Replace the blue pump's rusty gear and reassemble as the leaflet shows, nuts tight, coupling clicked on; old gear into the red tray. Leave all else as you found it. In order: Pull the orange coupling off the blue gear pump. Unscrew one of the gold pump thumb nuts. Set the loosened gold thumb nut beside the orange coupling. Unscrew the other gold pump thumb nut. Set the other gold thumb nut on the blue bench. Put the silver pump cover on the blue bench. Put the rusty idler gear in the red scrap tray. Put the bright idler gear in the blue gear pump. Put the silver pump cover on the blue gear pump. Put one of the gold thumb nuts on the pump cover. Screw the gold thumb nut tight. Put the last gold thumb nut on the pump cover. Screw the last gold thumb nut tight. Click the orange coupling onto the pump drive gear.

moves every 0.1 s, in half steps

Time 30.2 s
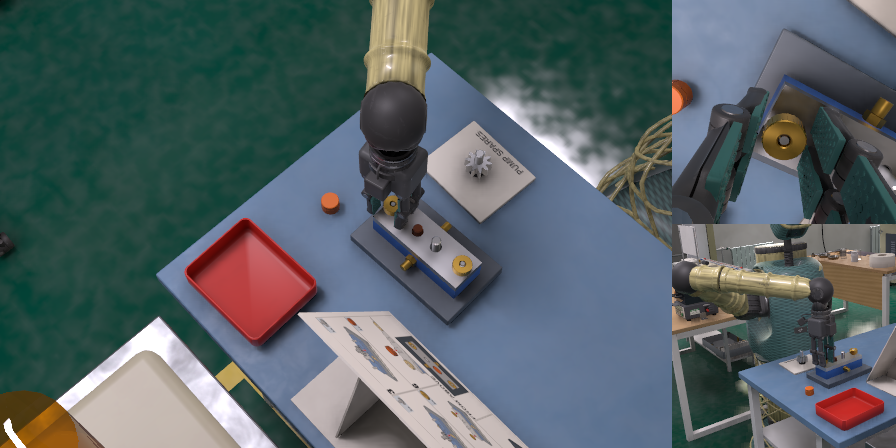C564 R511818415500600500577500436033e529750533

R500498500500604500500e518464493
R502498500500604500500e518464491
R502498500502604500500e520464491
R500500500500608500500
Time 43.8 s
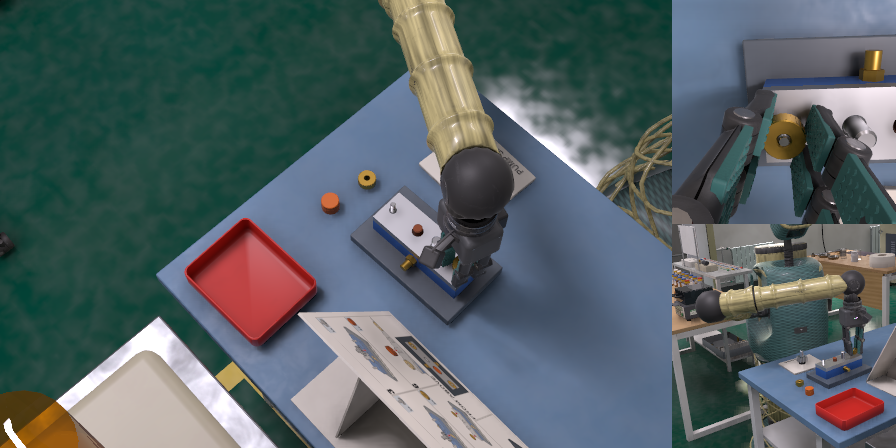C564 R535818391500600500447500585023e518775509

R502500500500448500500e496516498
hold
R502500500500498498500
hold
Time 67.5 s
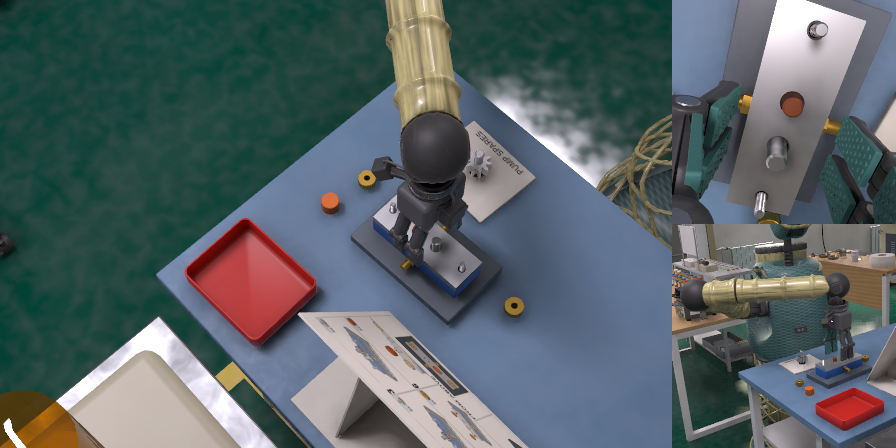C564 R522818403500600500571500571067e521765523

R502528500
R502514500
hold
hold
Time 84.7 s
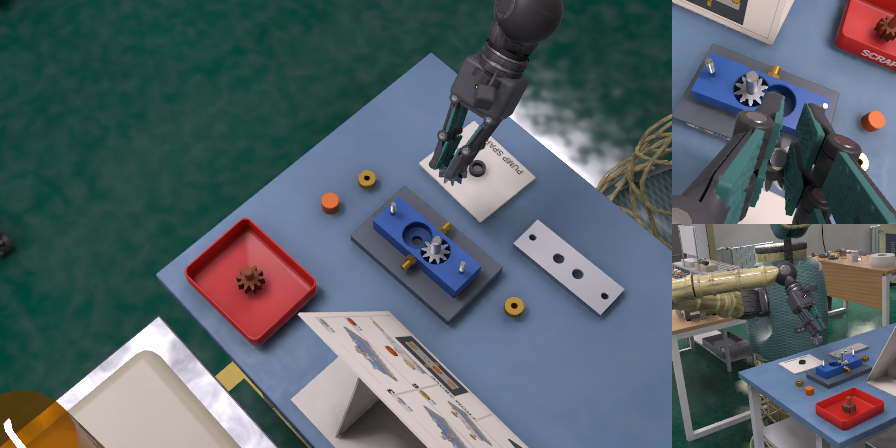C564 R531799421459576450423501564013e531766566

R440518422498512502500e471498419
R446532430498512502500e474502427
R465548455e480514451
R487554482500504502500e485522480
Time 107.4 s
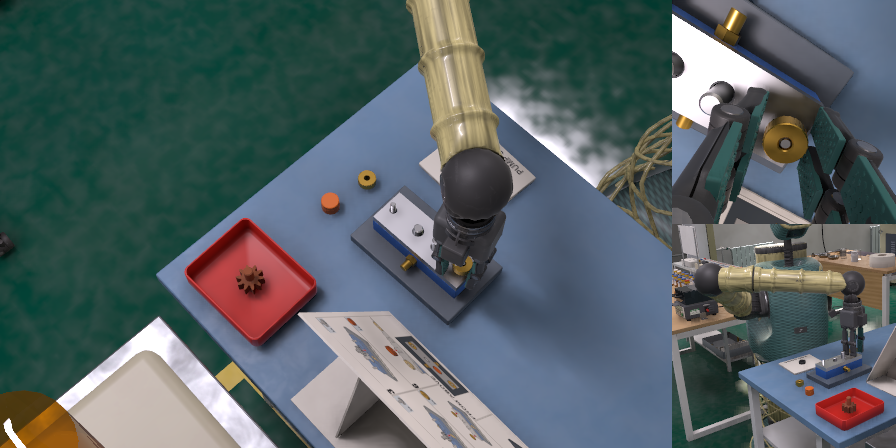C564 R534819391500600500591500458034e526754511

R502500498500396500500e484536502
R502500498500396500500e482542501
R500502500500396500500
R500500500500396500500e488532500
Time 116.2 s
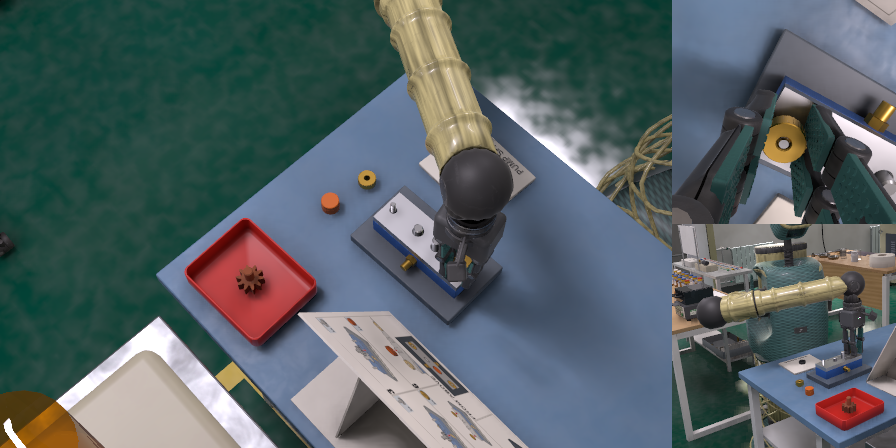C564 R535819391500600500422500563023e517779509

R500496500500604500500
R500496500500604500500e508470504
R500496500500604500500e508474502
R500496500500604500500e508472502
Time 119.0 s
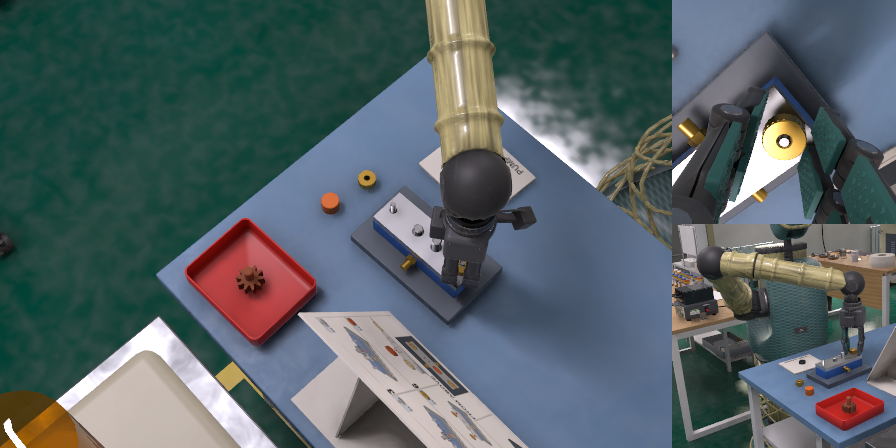C564 R535819391500600500490500401034e533741509

R500500500500392500500e472546507
R500502500500396500500e476542505
R502502500500396500500e480542503
R502500498500396500500e480542503
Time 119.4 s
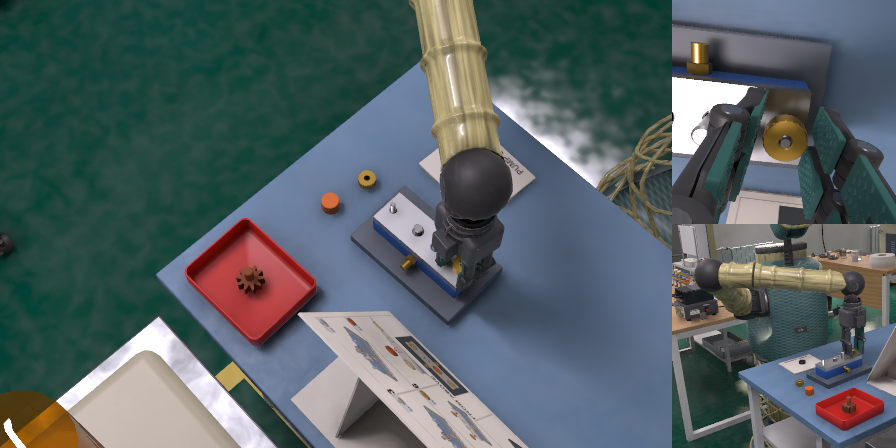C564 R535819391500600500565500424034e528750510

R500500500500396500500
R500500500500396500500e484536502
R502500500500396500500e482542501
R500502498500396500500
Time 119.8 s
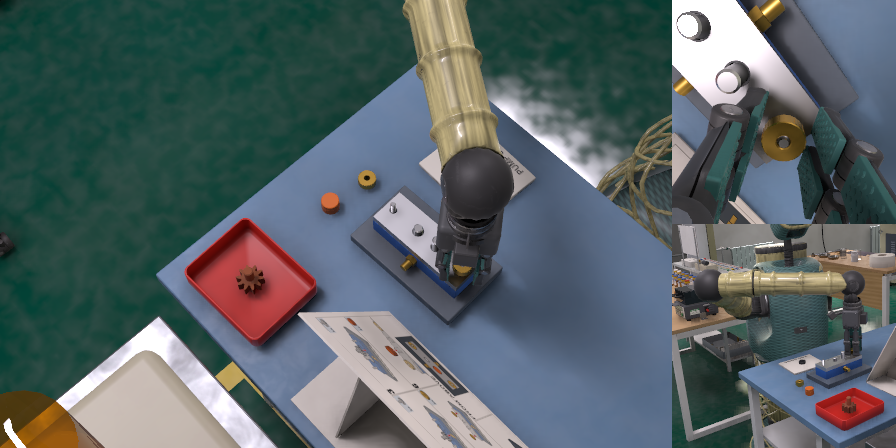C564 R535819391500600500599500483034e524759511

R500500498500396500500e486534500
R502500500500396500500
R500502500498396500500e488534500
R502500500500396500500e488536498
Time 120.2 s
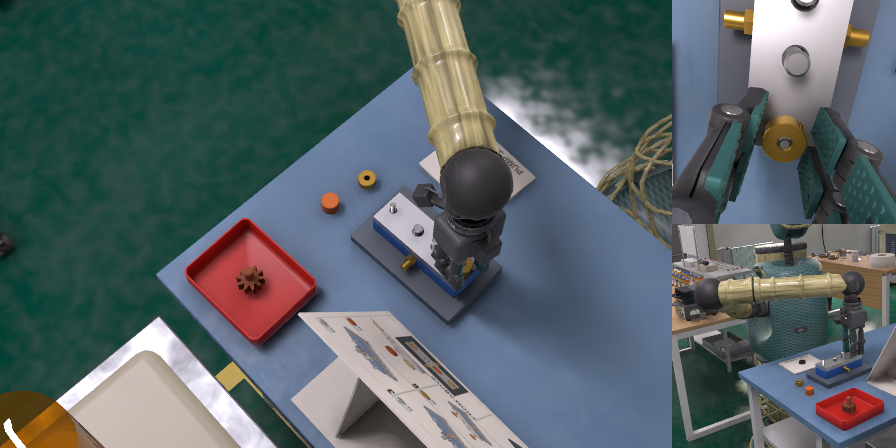C564 R534819391500600500575500566034e521766511

R502500500500396500500e490534496
R500500498500396500500e490532498
R500500500500396500500
R500500500500396500500e492526498
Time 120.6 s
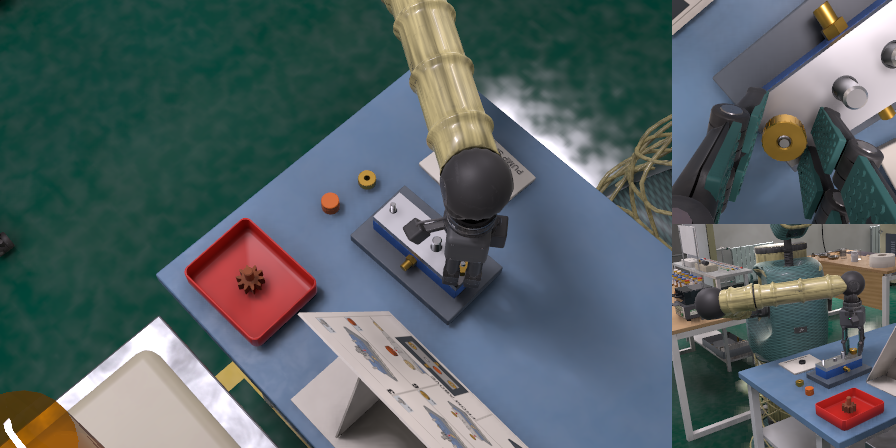C564 R534819391500600500506500600034e519772510

R502500500500396500500e492532496
R500502500500396500500e492532498
R500500500500396500500
R502500498500396500500e494524496
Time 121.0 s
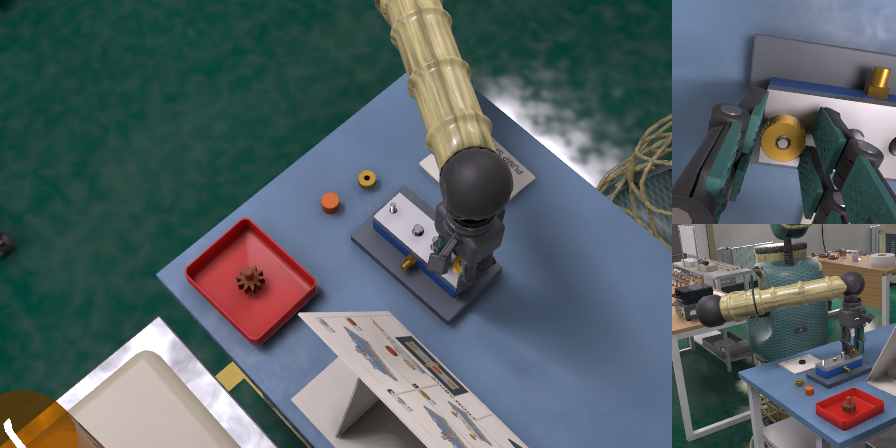C564 R534819391500600500433500574034e518778509

R502498498500402500478
R500502500500438500500e496518500
R500500500500478500500
R502500500500496500500
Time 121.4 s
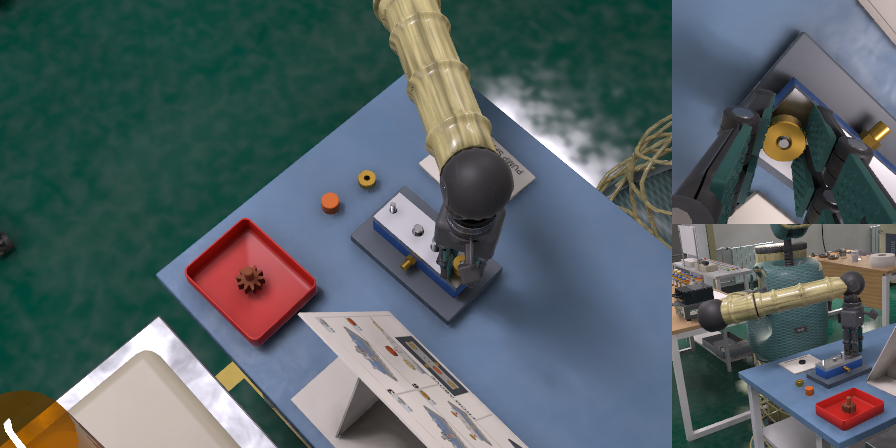C564 R535819391500600500406500535024e517782508

hold
hold
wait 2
R500500500500544500500e502492502
R500500500500588500500
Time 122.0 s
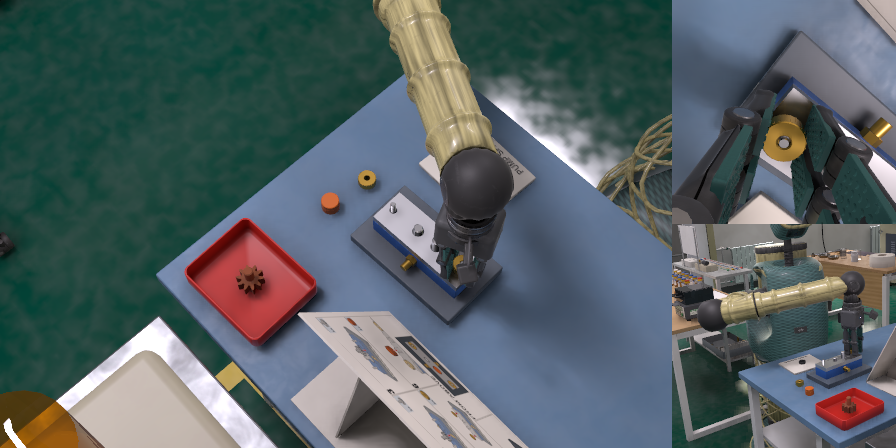C564 R535819391500600500412500547024e517781509

R500500500500604500500e506474504
R500500500500604500500e506476502
R500500500500604500500e506476502
R500500500500604500500e506476504
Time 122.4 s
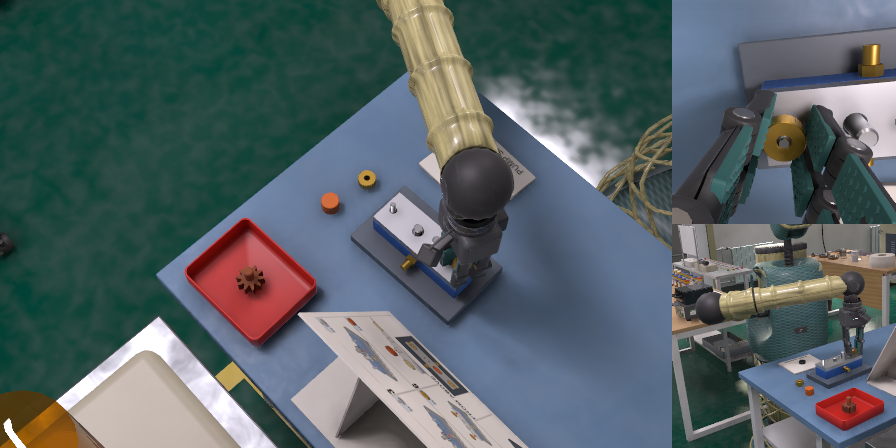C564 R535819391500600500471500596024e518776510

R500500500500604500500
R500500500500606500500e508472502
R500500500500606500500
R500500500500604500500e510470502
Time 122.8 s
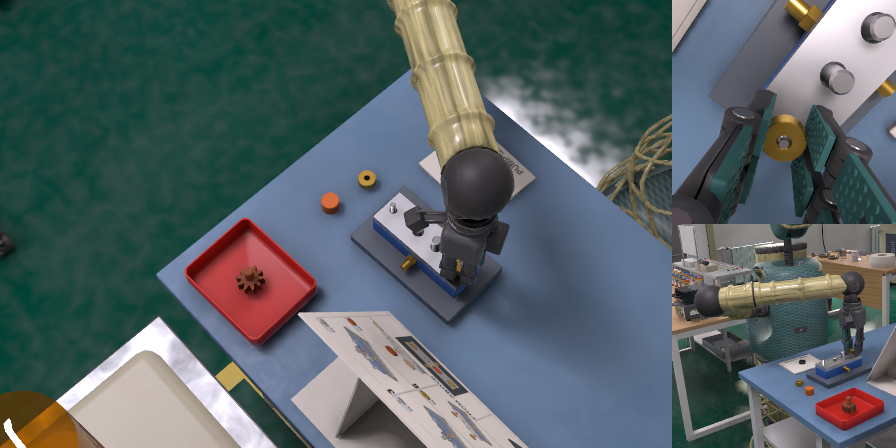C564 R535819391500600500539501592024e520769510

R500500500500604500500e510472500
R500500500500604500500e510470500
R500500500500606500500e512466500
R500500500502604500500e512466500
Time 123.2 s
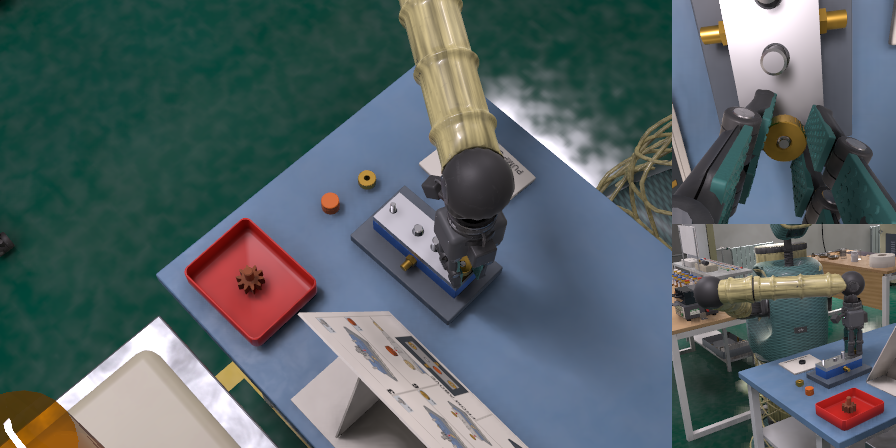C564 R535819391499600500596501527024e522762511

R500500500502604500500e514466498
R500500500500604500500e516464498
R500500500500606500500e516464498
R500500500500606500500
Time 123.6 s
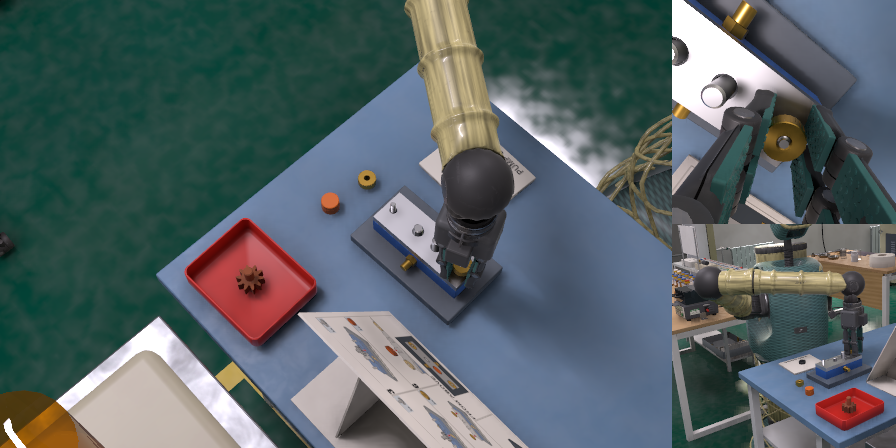C564 R535819391500600500587500451023e526755511

R500500500500604500500e518460497
R500498500500604498500
R500498500500602498500e520462495
R500498500502586500500
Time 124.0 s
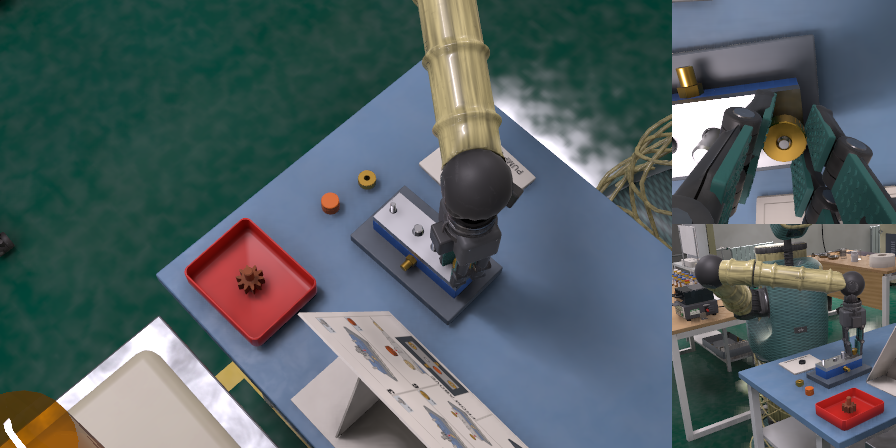C564 R535819391500600500526500403023e530746510

R500498500502568500500e516474495
R500498500502562500500
R500498500502560500500e516474495
R500498500502560500500
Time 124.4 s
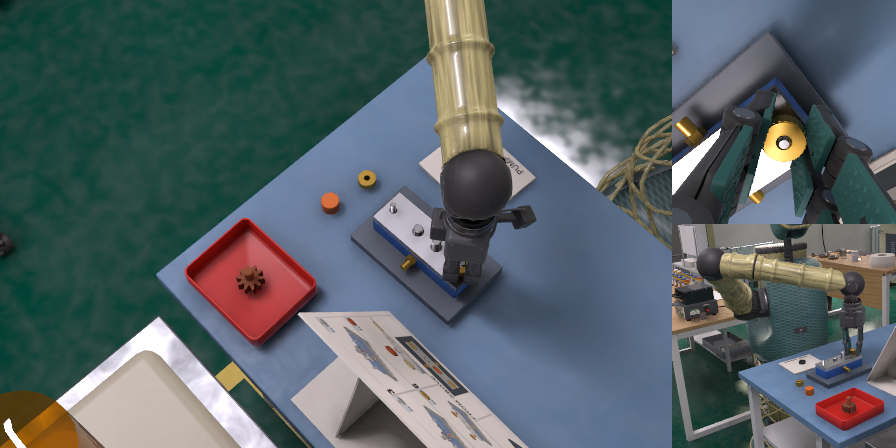C564 R535819391500600500477500403023e534740509

R500498500500560500500e516474495
R500498500500560500500
R500496500500558500500e518474493
R500496500502544500500
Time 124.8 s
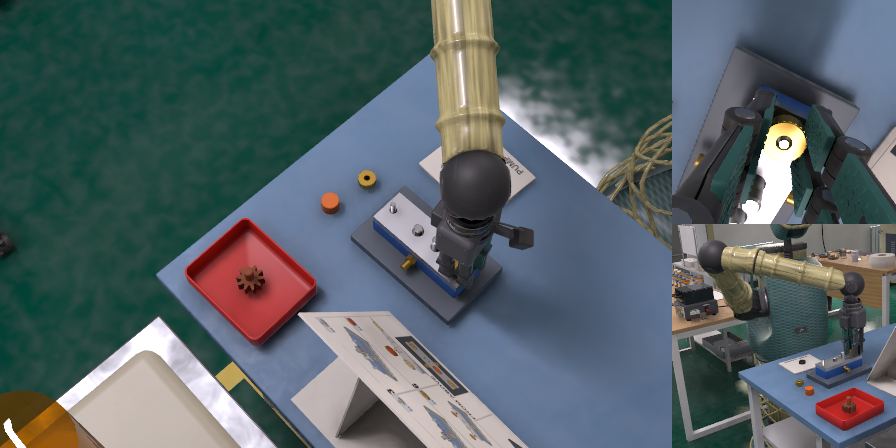C564 R535819391500600500438500422023e537734508

R500496500502530500500
R500496500500524500500
R500500500500500500500
hold
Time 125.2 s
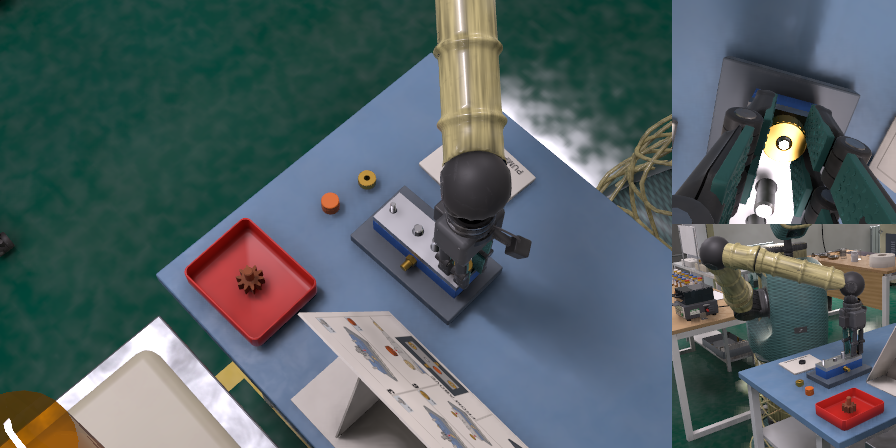C564 R535819391501600500428500430022e539732507

hold
hold
hold
R500498500500498500515
hold
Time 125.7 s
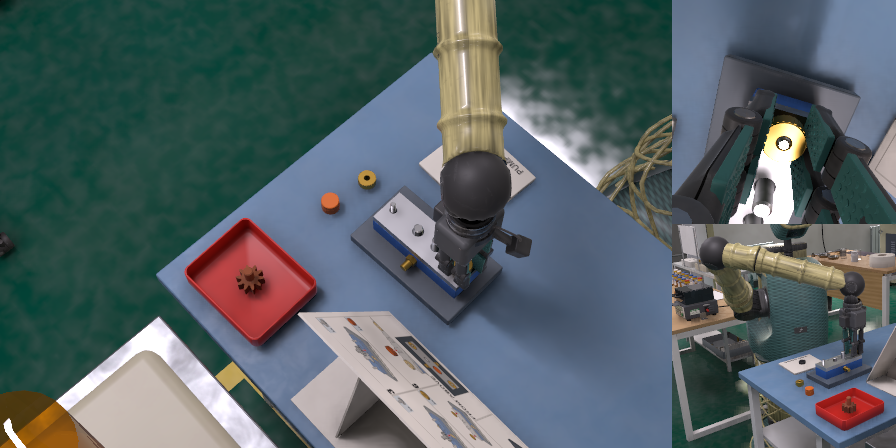C564 R535819391500600500429500429029e539732507

hold
hold
hold
R502490500
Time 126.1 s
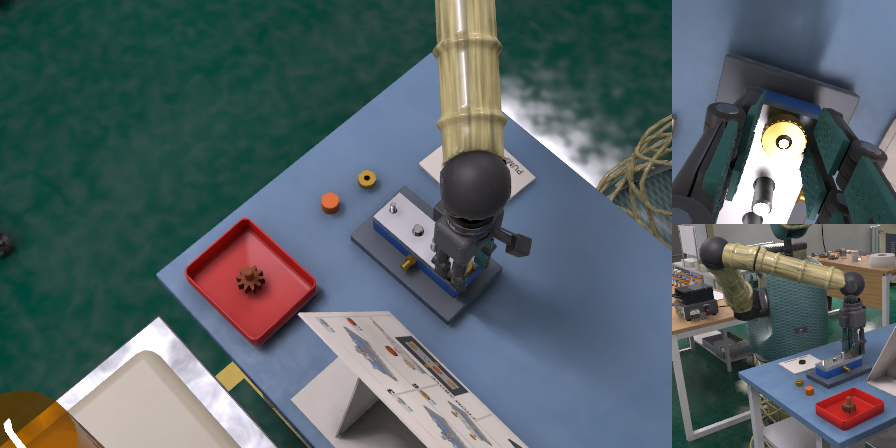C564 R535819391501600500430500429037e539732507

R502472500500498500522e504496504
R492460512500474500500e495504520
R477456529500438500500e483520541
R460464549500414500500e474536559
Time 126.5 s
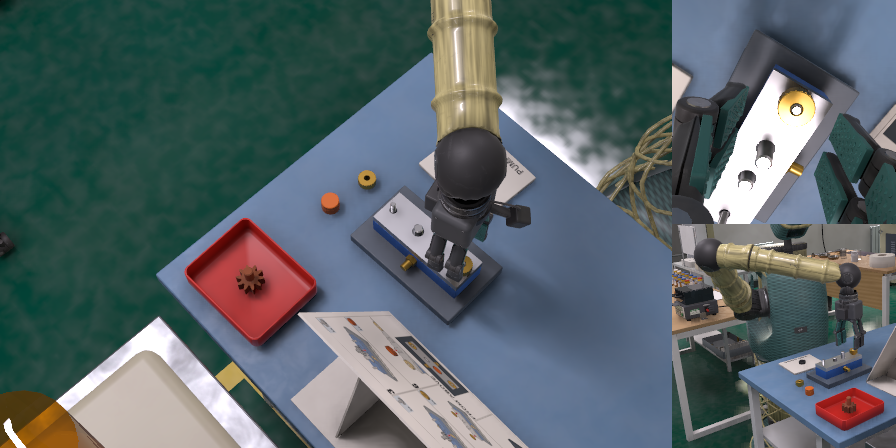C564 R531810395500600500455500411059e538733512

R450478564500406500500e470546571
R446492572500406500500e470552575
R444498574500408500500e476552575
R444502576502408500500e480550571
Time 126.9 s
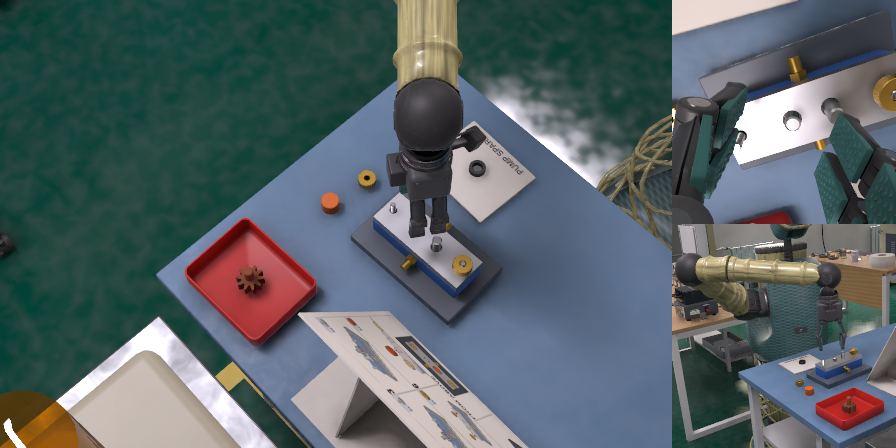C564 R521808409500600499516499401059e531744529

R444502576502408500500e484550570
R446504572500410500500e488548568
R450514566500410500500e490548560
R454520561500410502500e490548552
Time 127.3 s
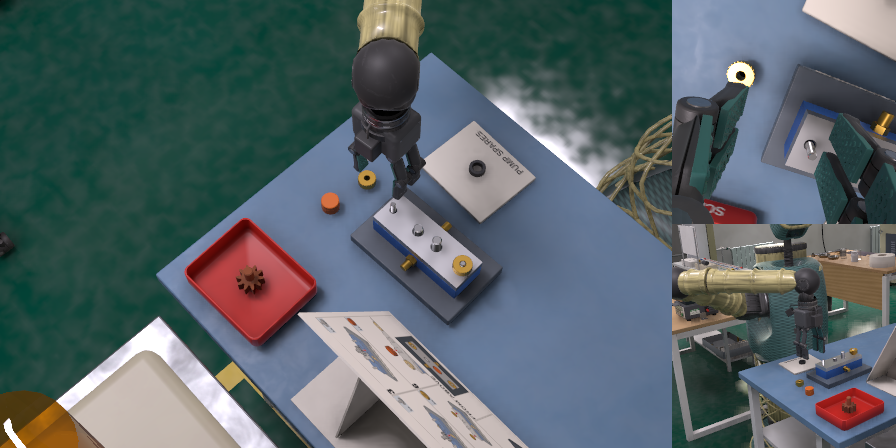C564 R507810426501600500581499441059e528755543

R462536549500408502500e491548544
R471548539500406500500e489552536
R481556525502416500500e487550524
R490554514500434502500e490540514
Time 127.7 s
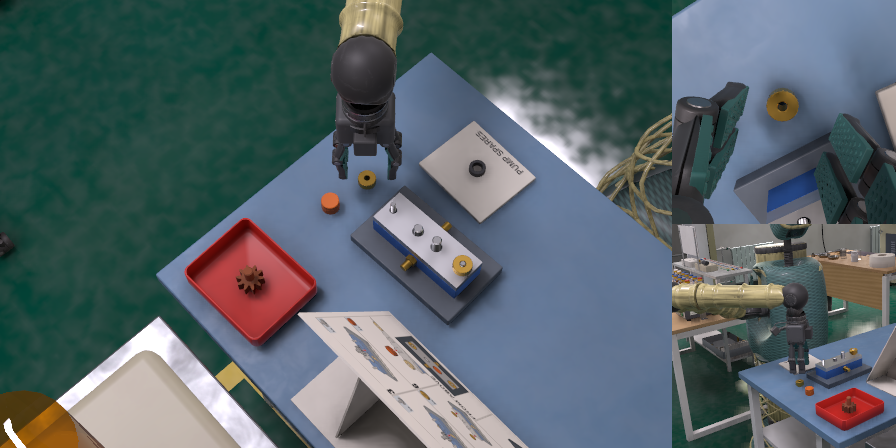C564 R501821434500600500600500502059e526767551

R498534504500460502500e494524506
Re498508502
R502500500500498500500
hold
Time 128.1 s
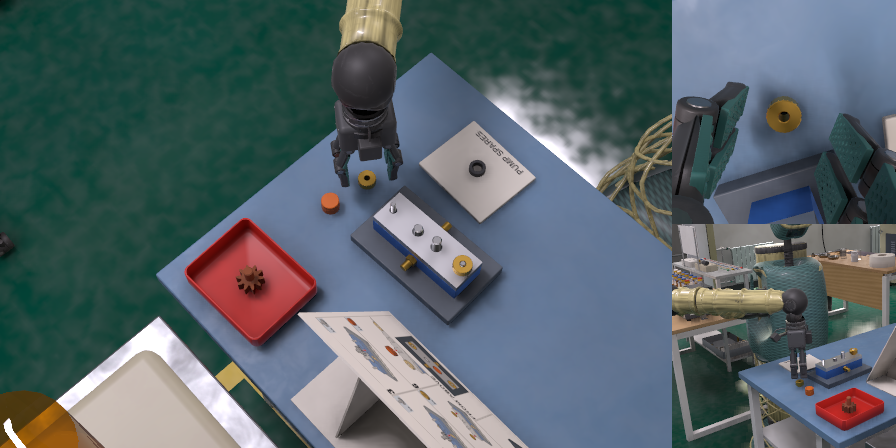C564 R501824434500600500599500514059e525770553

R500502500500500500478
R500514498
R500532498
R500542500
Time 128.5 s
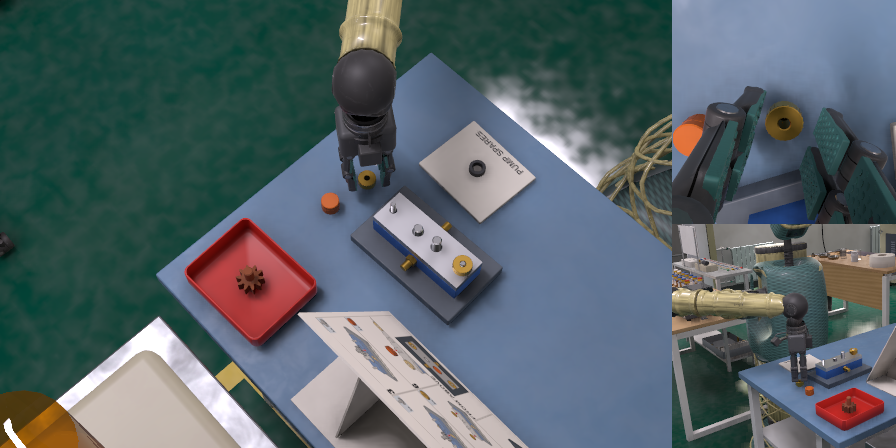C564 R501827434500600500599500514037e525771552

R500540500500502500500
R502528500e496516500
R502514498
hold
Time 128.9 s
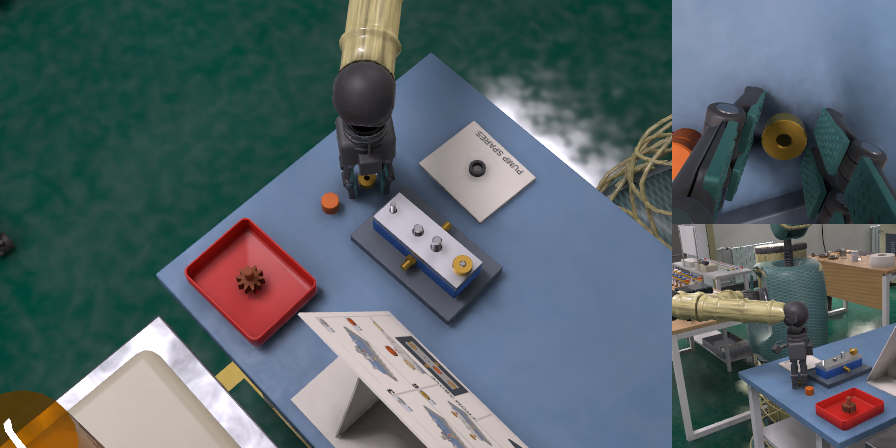C564 R501834434500600500599500513037e524774553

R500500500
R500500500500500500478
hold
hold
hold
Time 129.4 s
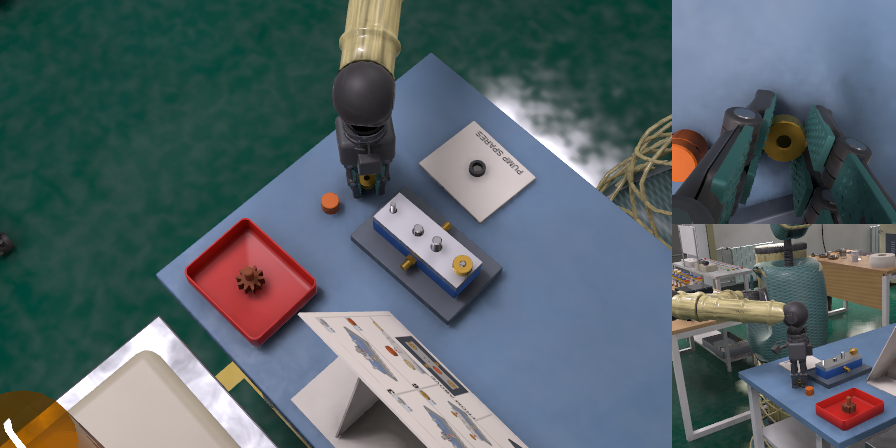C564 R501834434500600500599500513023e524774553

hold
hold
R502488500
R502474498500496500500
R500464498500472500500
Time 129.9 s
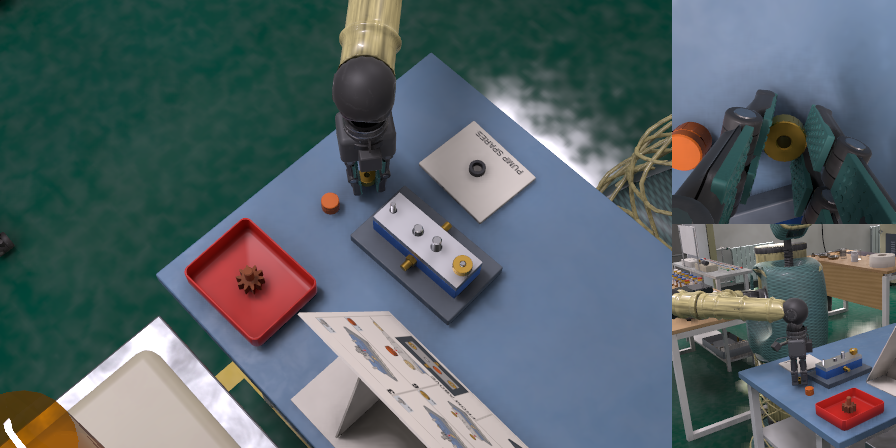C564 R501831434500600500598500517023e524772553

R500458498500446500500e500496498
R502454498500428500500e498502496
R502450496500416500500e498500494
R504450492500410500500e498496490
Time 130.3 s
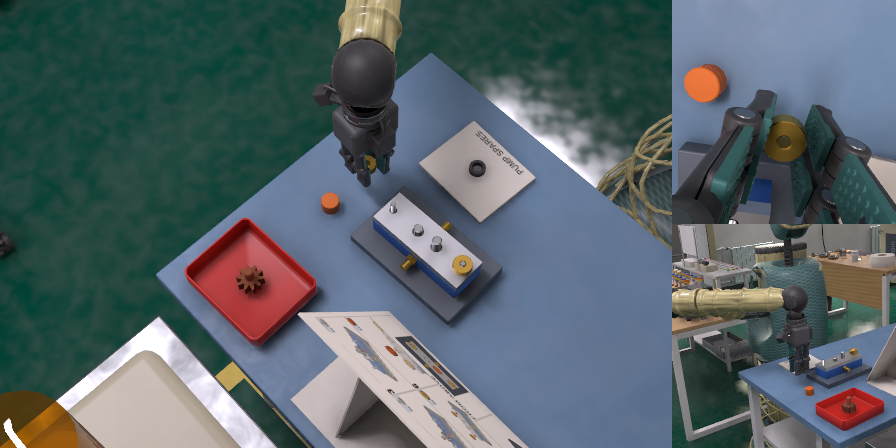C564 R501820434500600500573500568023e524772552

R506454488500410500500e498492486
R508460484500410500500e497496482
R509464478500410500500e493502476
R513468474500410500500e493500474
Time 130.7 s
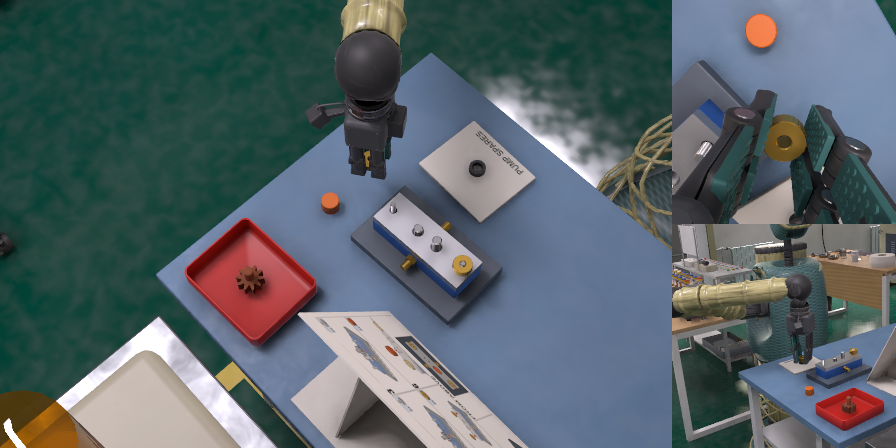C564 R503812430500600500514500599023e524771548

R515472470500410500500e493500474
R517478469500410500500e491506468
R517482463500410500500e489508464
R519488459500412500500e489508460
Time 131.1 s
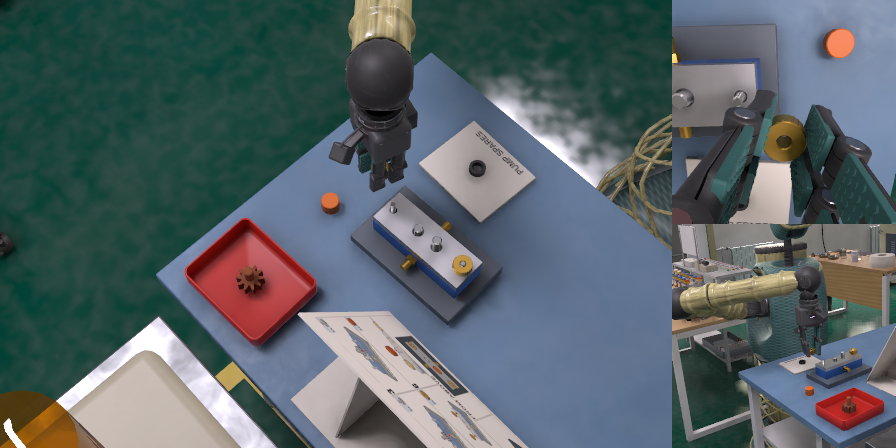C564 R507807423500600500448500585023e522772541

R521490457500416500500e489510460
R519494461500428500500e491510464
R515498468500444500500e495504472
R508500484498470500500e496506486
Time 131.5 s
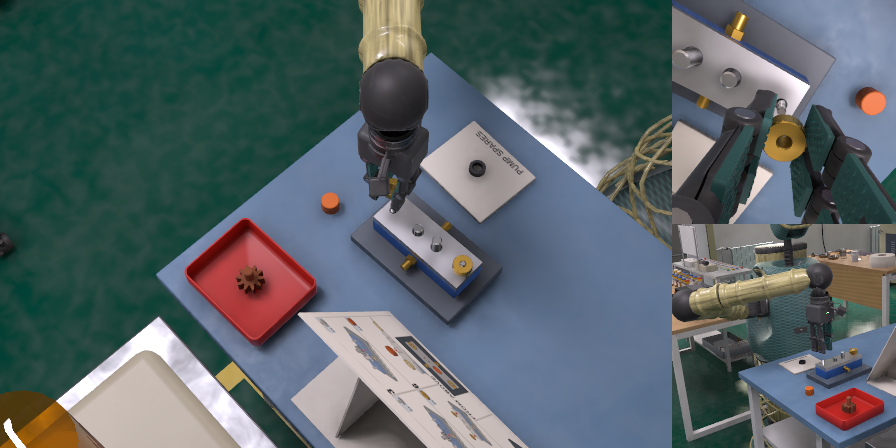C564 R511806415500600500414500551023e520773533

R504498494498490500500e498504496
hold
R500500500
hold
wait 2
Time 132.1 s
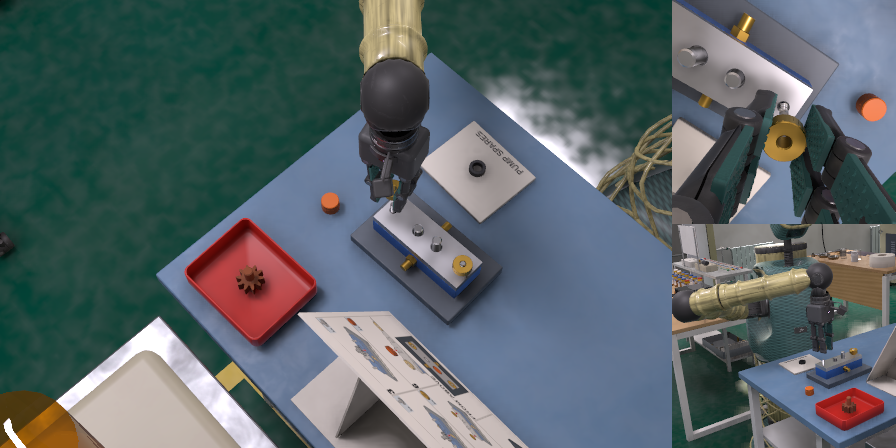C564 R511806415500600500413500549023e520774533

R502500500
hold
R500500500
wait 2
R500512498
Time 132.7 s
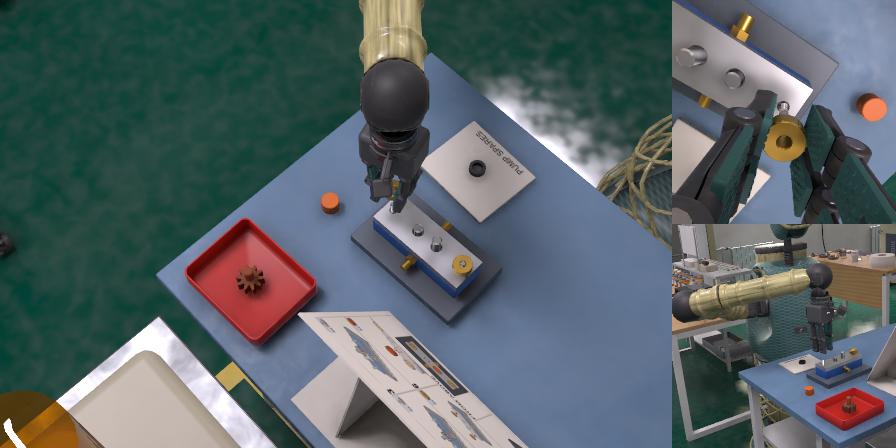C564 R511807415500600500413500550023e520774533

R500524498
R500530500
R500530500
R502528498
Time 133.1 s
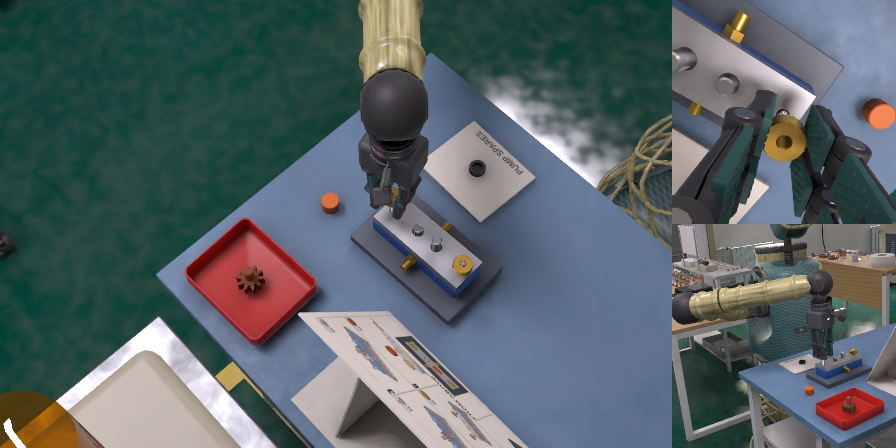C564 R510813415500600500413500550023e519776533

R502526498e496516500
R500524500e496516500
R500522500e498512502
R502512500e498508500
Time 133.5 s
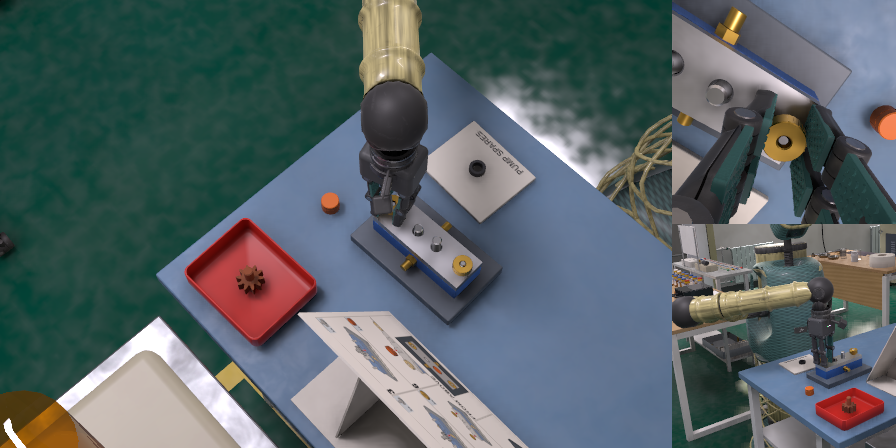C564 R511818415500600500413500550023e518779534

hold
R500504500
hold
R500504500502508500500
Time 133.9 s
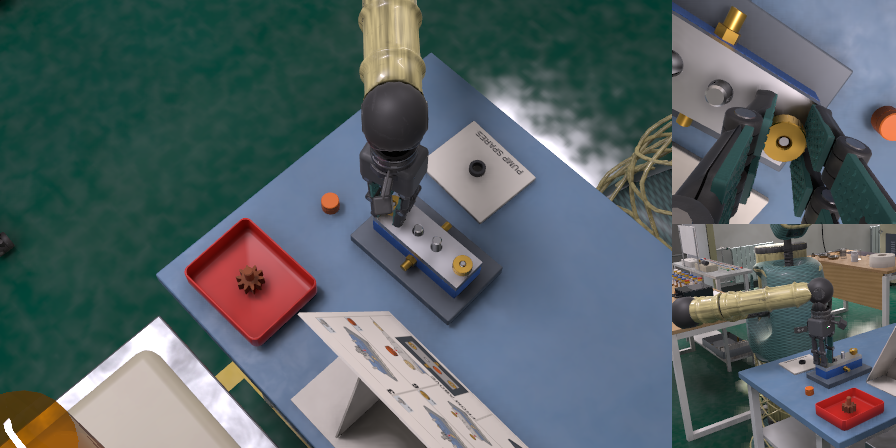C564 R511818415500600500413500550023e518779534

R500504500502544500500
R500504500500584500500e504486502
R500504500500602500500
R500504500502606500500e506480502
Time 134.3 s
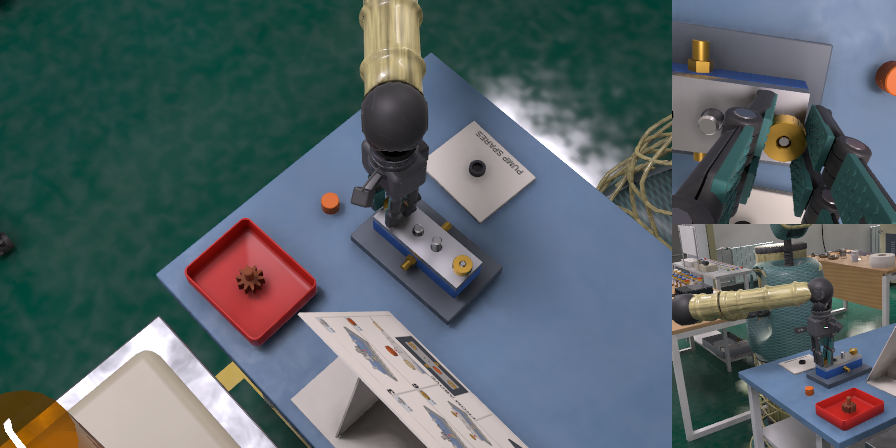C564 R511818415500600500449500586022e519776534

R500504500502606500500e504484500
R500504500500606500500
R500504500502606500500e506478500
R500504500502604500500
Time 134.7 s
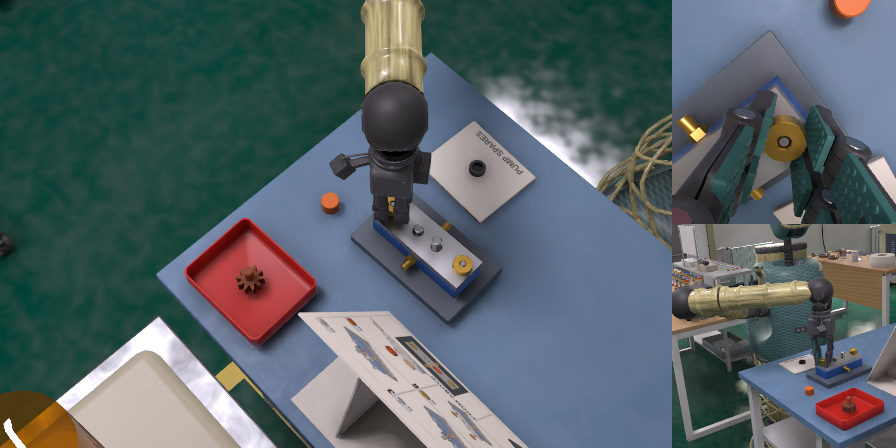C564 R511818415500600500516500599022e521771534

R500504500500604500500e508478500
R500504500500606500500
R500504500502606498500e508476500
R500504500502606500500e506480498
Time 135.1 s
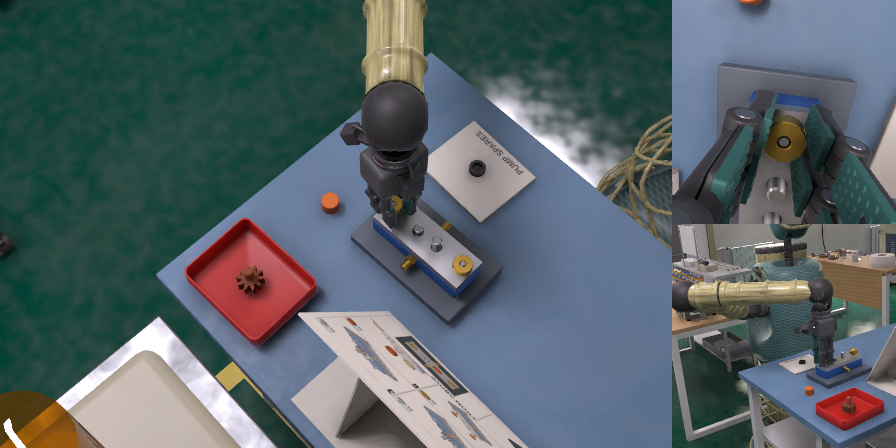C564 R511818415500600500587500550022e522766535

R500504500500606500500
R500504500500606498500e510472498
R500504500502606500500e510474496
R500504500502604500500
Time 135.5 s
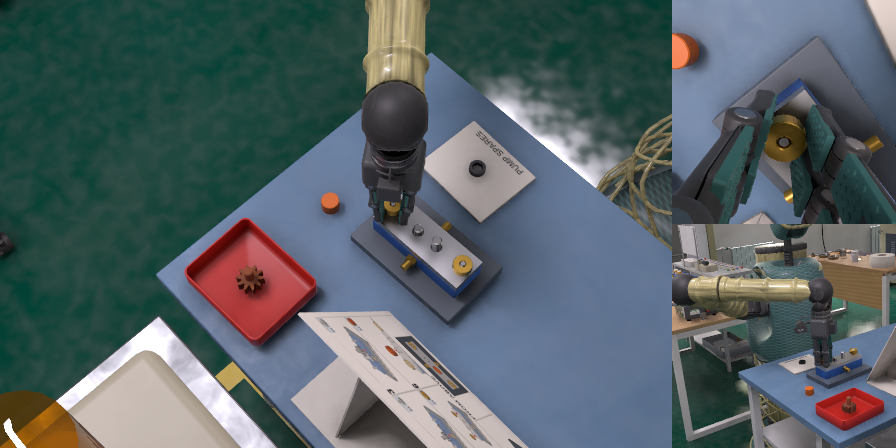C564 R511818415500600499596500473022e525760535

R500504500500604498500e512472496
R500504500500606500500e510474496
R500504500502606500500
R500504500500604498500e514468494
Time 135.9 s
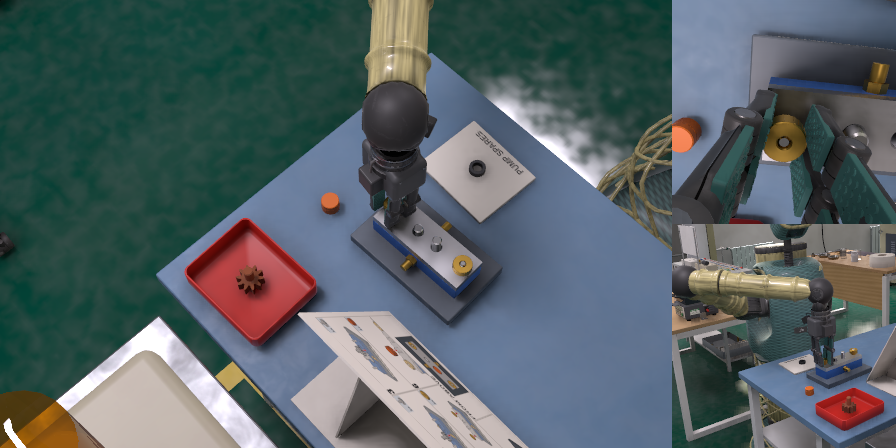C564 R511818415500600500548500412022e528753534

R500504500500604500500e514470494
R500504500502604500500
R500504500500606498500e518464491
R500504500500606500500e516468491
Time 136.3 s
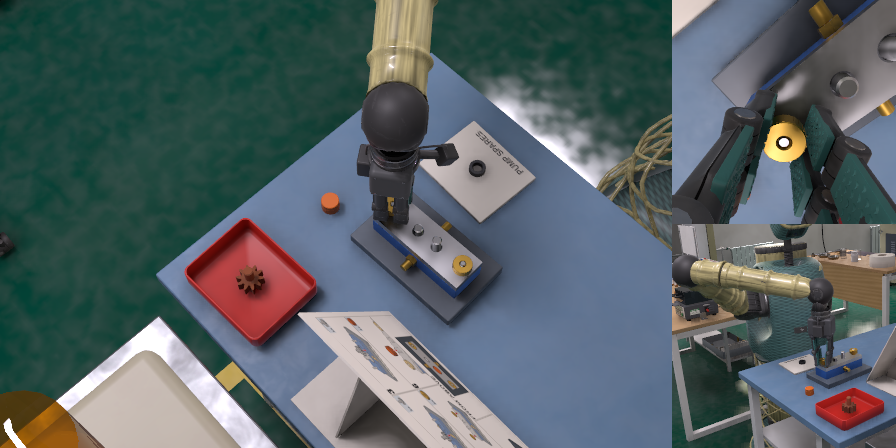C564 R511819415500600499471499404022e531745532

R500504500502602500511
R500504500502570500500e514476490
hold
R498500502500470500500
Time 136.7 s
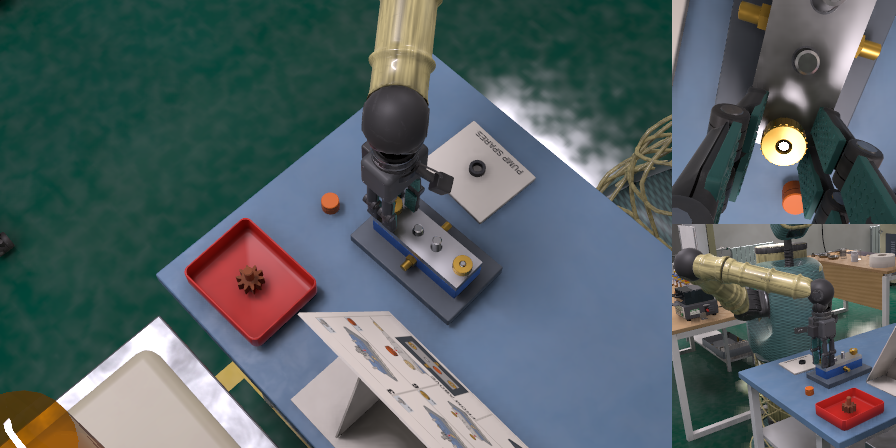C564 R511819415500600500428500431034e534740531

R500496500500420500500e484528509
R502498498500396500500
R500502500500394500500e478540509
R500500500500396500500
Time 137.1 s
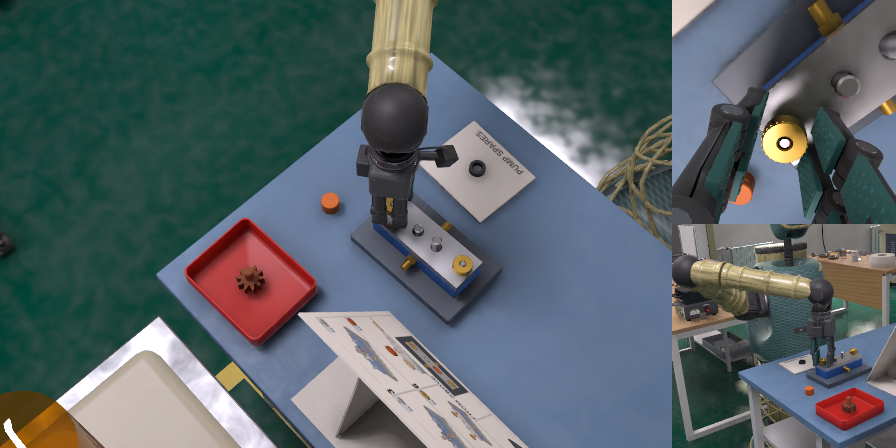C564 R511819415500600500489500401034e530747533

R500500500500396500500e482538507
R502500498500396500500
R500500498500396500500e484536505
R500498500500396500500
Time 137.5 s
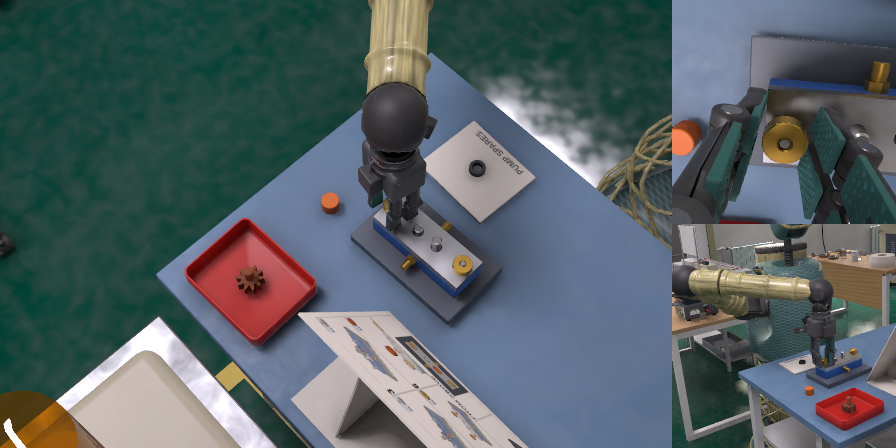C564 R511819415500600500563500422034e527755534

R500500500500396500500e486534504
R502500500500396500500
R500502500500396500500e488532502
R502500498500396500500e488532502
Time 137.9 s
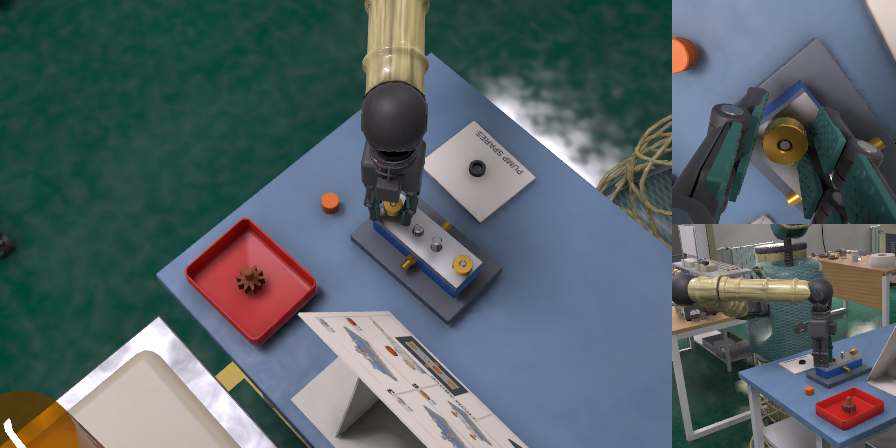C564 R511819415500600499600500490034e524761535

R502500500500396500500e488532498
R500500498500396500500
R500500500500396500500e490526498
R500498500500396500500e490528498
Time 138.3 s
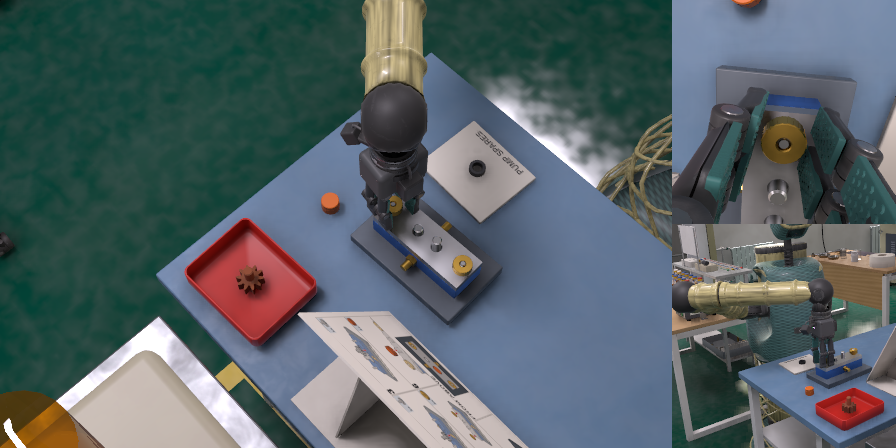C564 R511819415500600500577500564034e522767535

R500500500500396500500e492526500
R502500498500396500500e492526498
R502500498500396500500
R500500500500396500500e494520498
